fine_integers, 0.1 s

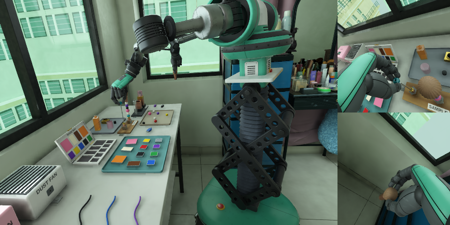R 577 -223 207, 0 -2 -100, 50 -86 2, 26, tips 14 25 124, 24 66 125, 6 67 125, -10 43 56, -22 42 51. L 504 371 157, 10 1 -100, -35 -94 -4, 9, tips 15 -35 125, 24 -58 125, 6 -59 125, -10 -42 59, -22 -41 53. Base. Camera -242 971 414, 57 -75 -34, -81 -58 -8
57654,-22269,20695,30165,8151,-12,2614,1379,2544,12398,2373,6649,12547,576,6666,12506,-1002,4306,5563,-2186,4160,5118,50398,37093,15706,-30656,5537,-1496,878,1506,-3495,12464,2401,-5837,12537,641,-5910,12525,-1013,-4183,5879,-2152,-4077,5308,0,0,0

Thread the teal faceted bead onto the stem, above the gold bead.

57647,-22268,20703,30166,8151,-12,1170,1430,3672,12125,2304,6172,12444,638,6081,12323,-1016,4337,5544,-2147,4158,5115,50420,37097,15267,-30655,5536,-1498,0,1621,-4134,12222,2326,-5524,12436,631,-5600,12407,-1025,-4195,5897,-2076,-3995,5313,-6,-1,0
